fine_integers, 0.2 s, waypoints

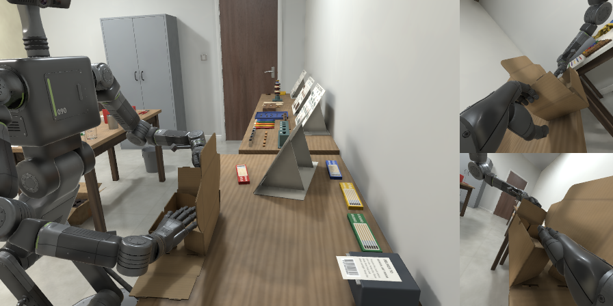R 437 -112 13, -6 58 -81, 24 79 56, 28, tips 52 105 74, 26 143 97, 4 153 102, -18 145 98, -40 124 84. L 422 169 98, 31 -57 -76, -30 70 -64, 60, tips 15 -9 124, 21 -84 126, 4 -84 125, -12 -84 122, -28 -87 110. Base. Camera 811 -826 535, -25 92 -31, 97 25 -4
43675,-11196,1286,-3254,-28476,-9090,2813,5172,10522,7376,2640,14346,9703,428,15324,10174,-1782,14463,9753,-4014,12393,8410,42229,16943,9777,-5887,27203,-9776,5985,1491,-903,12448,2121,-8380,12574,404,-8397,12495,-1231,-8427,12193,-2759,-8663,10959,0,0,0

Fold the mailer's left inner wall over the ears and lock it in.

43497,-11210,475,-3319,-28314,-9176,2830,5233,10489,7391,2686,14316,9760,401,15252,10228,-1788,14464,9753,-4017,12237,8508,44776,15101,10952,-1836,26930,-8380,6009,1502,-879,12465,2094,-8494,12610,406,-8330,12496,-1230,-8442,12194,-2749,-8576,10956,3,1,-2
